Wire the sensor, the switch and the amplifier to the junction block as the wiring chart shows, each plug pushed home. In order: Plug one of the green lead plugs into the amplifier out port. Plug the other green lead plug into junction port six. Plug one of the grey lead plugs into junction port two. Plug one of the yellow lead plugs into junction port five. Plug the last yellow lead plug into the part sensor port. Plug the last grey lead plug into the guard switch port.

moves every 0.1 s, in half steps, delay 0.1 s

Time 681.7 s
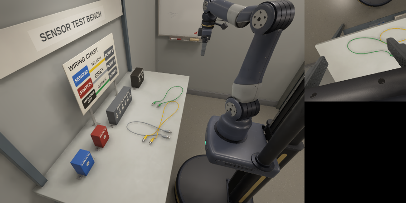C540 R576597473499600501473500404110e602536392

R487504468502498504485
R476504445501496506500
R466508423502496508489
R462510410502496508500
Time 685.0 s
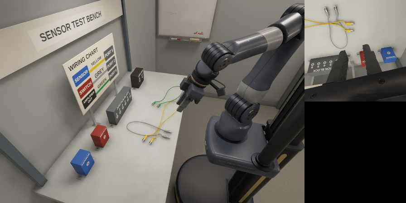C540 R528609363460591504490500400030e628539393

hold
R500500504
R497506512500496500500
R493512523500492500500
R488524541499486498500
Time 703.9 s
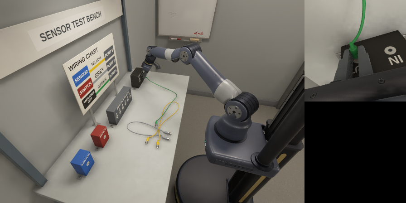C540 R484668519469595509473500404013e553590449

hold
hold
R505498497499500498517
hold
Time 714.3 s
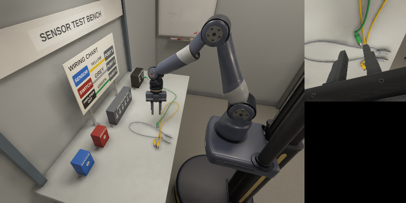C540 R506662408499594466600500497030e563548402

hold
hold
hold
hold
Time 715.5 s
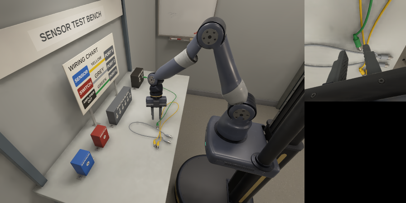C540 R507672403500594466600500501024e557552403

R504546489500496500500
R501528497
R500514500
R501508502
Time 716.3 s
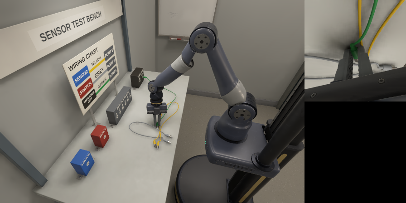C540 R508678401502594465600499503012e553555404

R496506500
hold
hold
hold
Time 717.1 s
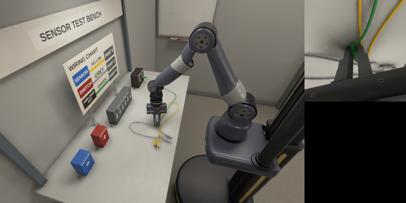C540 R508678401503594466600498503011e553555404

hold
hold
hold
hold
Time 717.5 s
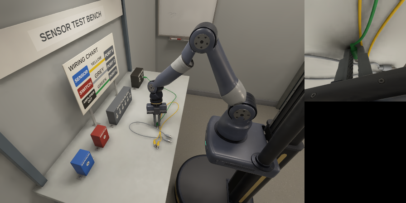C540 R508678401503594466600498503011e553555404

R496500502
R496490502502502504500
R495478504501506502500
R495464509500512500500
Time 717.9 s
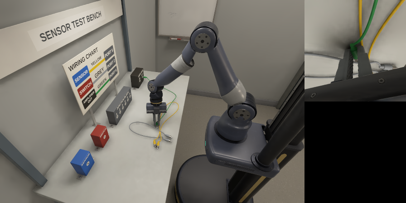C540 R507676402501594466600500501011e554554403

R489460519500524500500
R484462527500536500500
R479468536500546500500
R476474542500552500500
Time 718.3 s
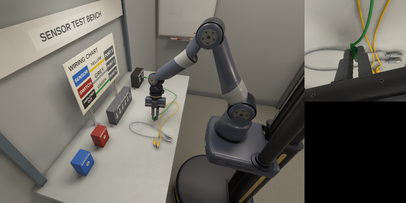C540 R503668407492594467597499475011e560550404

R471480547503556501500
R472486549503558501500
R472492549502558499500
R471496551502558499500
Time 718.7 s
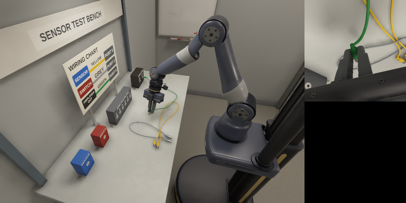C540 R498665417480594473581500441011e562550405

R471498551502556499500
R472500553502558499500
R474500552502558499500
R474498552500556500500
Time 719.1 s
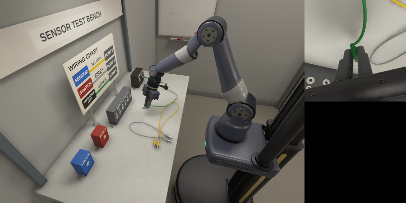C540 R491665428472595484548500412011e561551408

R474500552500558500500
R474500552502558499500
R474500552502556499500
R475500549502554499500
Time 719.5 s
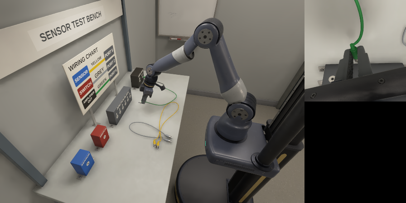C540 R484665441468595499501500400011e558554410

R472504544502546499500
R471506536500534500500
R470508525500520500500
R472510515500510500500
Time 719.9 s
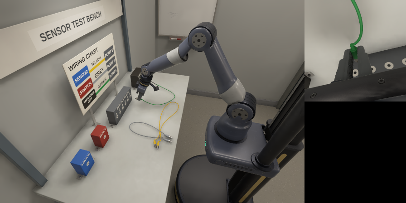C540 R477667449470595508474500403011e553558413

R479508508
R488504503
hold
R500498500
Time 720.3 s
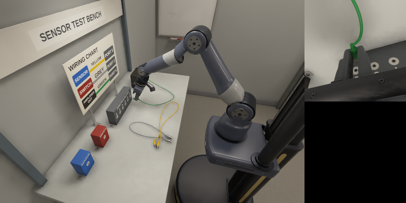C540 R474668450470595508473500404011e550560413

hold
hold
hold
hold
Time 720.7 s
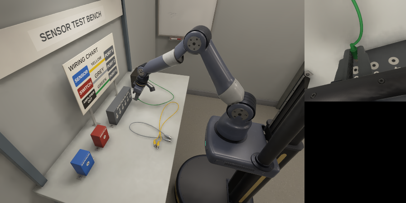C540 R474668450470595508473500404011e550560413

hold
R504498498
hold
hold
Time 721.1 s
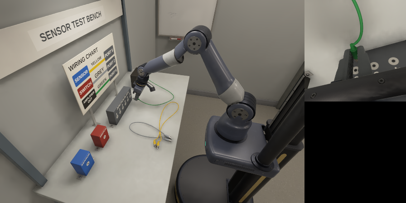C540 R474668450470595508473500404011e550560413

hold
hold
hold
hold
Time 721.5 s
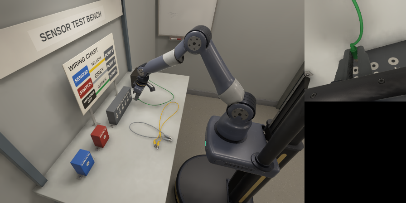C540 R474668450470595508473500404011e551560413

hold
hold
hold
hold
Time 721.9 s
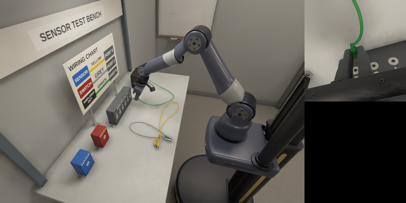C540 R474668450470595508473500404011e551560413

hold
hold
R498498510503500505500
R493496519503500507500
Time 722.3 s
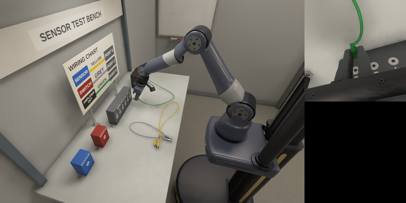C540 R474668450470595508473500404011e551560413

R493496519503500505500
R492496515
R491498509
R489498505
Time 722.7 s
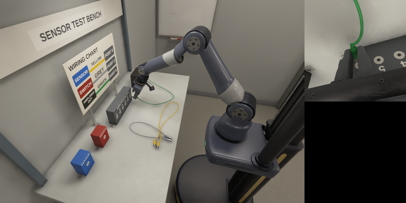C540 R472667454467594510473500404011e550561415

R486498504
R486500504
R486500504
R484498503
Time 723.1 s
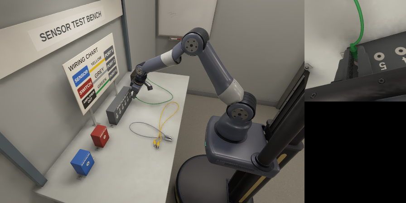C540 R469668455467594510473500404011e548563416

R480498505
R480498505
R482498504
R490498502
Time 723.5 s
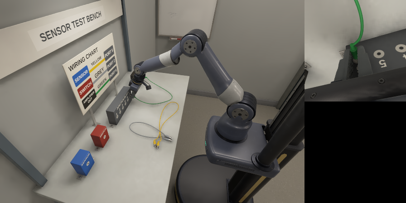C540 R467667456468594509473500404011e547565416

R497498499
R504498498
R505498497
hold
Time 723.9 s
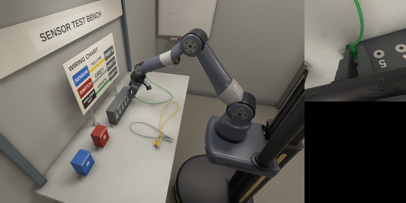C540 R467668456466594510473501404011e548564416

R505498497498500501500
hold
hold
hold
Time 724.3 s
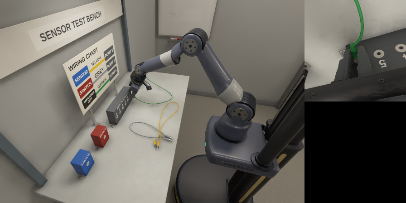C540 R467668456466594510473500404011e548564416

hold
hold
hold
hold
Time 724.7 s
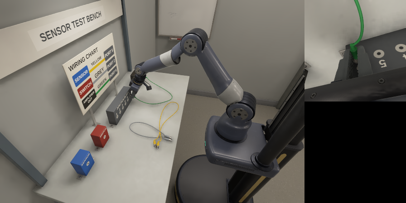C540 R467668456466593510473500404011e548564416

hold
hold
hold
hold
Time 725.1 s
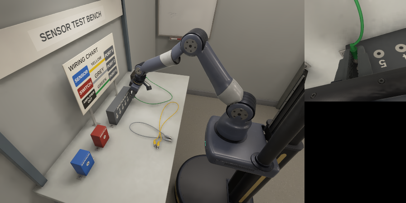C540 R467668456466593510473500404011e548564416

hold
hold
hold
hold
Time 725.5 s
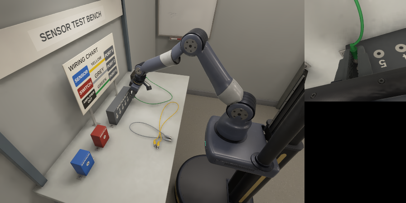C540 R467668456466593510473500404011e548564416

hold
R505498497499500498519
hold
hold
hold
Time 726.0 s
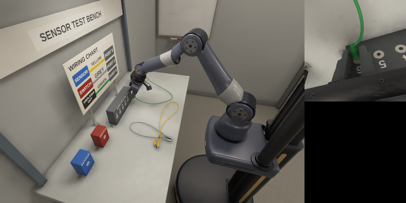C540 R468668455466594509473500404022e548564416

hold
hold
R504496498
R505488497
R509478496500498500500
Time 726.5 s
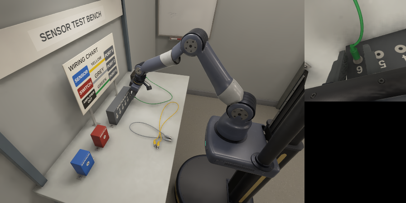C540 R468667455467594509473500404030e549563416

R514470491500492500500
R520470482500482500500
R524474471500470500500
R528482460500460500500
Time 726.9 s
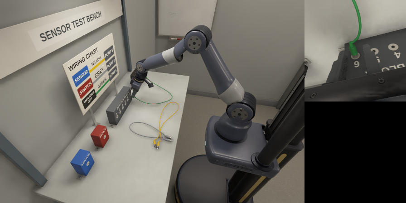C540 R471661452466594506483500402030e553558413

R530492451500448500500
R533498447498442501500
R534500444498440501500
R534498444500440500500
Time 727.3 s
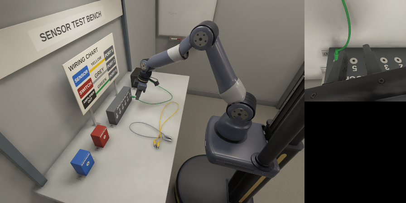C540 R478660441466594492522500403030e557555411

R534500444500440500500
R534500446498440501500
R535500448499440498500
R535500448499440498500
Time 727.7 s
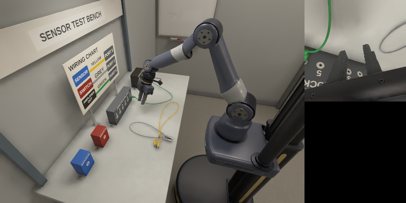C540 R485660429473594478563500422030e559553409

R536502445500440500500
R537502447500440500500
R538500449500440500500
R536500450498440501500
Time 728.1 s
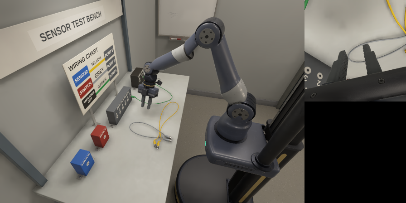C540 R492661419484594470589500453030e559552407

R538500449497440499500
R539500451499440498500
R537500452500440500500
R535500453500440500500
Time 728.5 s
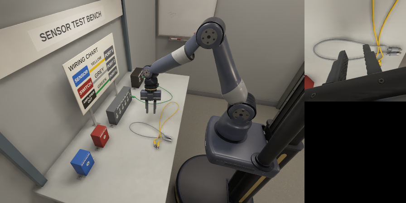C540 R500661408500594465600500498030e559551403

R537500452500442500500
R537500452500442500500
R536500454500442500500
R536500454499440498500
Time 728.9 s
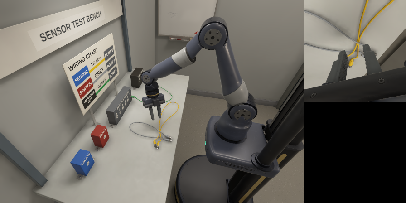C540 R507661397514594469590500543030e559549397

R536500454500440500500
R533502458498444501500
R529500464498450501500
R522500472500460500500
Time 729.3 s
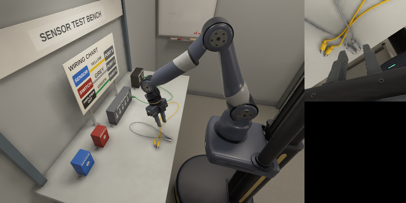C540 R515662387527594479563500578030e560548390

R517500481500474500500
R511500490500486500500
R505498497500494500500
hold
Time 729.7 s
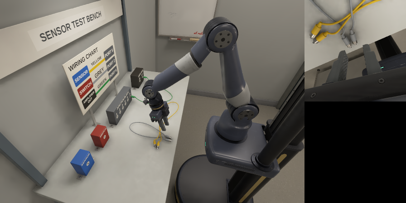C540 R519662382531594485543500590030e561547387

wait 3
R501500502
hold
hold
R506516499500502500494
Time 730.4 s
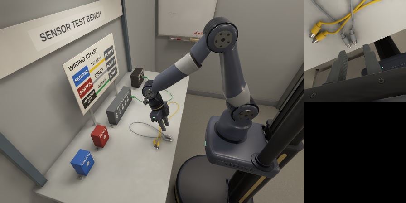C540 R518662382531594485543500590030e561547387

R511534499500506500492
R516550497500508500500
R518560496500508500500
R514556498500506500500
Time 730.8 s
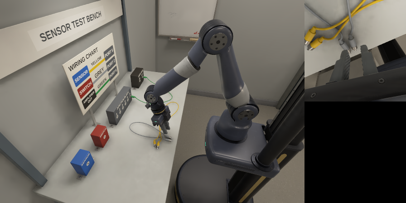C540 R521672381530594484548500588022e555551387

R507542501
R503528501
R503514501
R503506501
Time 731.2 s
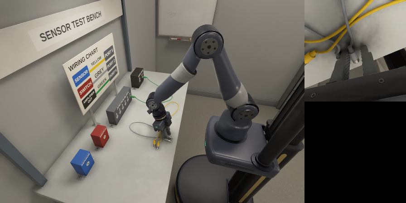C540 R522679381530594483549500587022e551553388

hold
R503504501500500500478
hold
hold
